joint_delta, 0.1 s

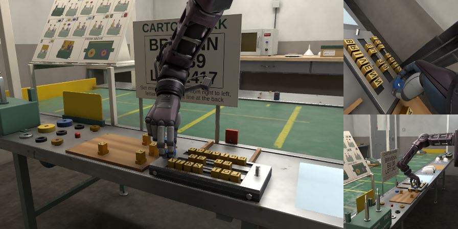R joints 92 14 -134 77 -51 79 31, 417 -100 29, 0 0 -100, -97 -25 0, 21, tips 14 23 104, 20 56 105, 5 57 105, -8 36 47, -18 35 43. Torso joints 641. Base. Camera -53 -371 242, 84 48 -24, 49 -87 -1

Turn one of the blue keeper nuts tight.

R491573520508586421662485t499512497i499495498m500491497r500500500l500500500 B500500500
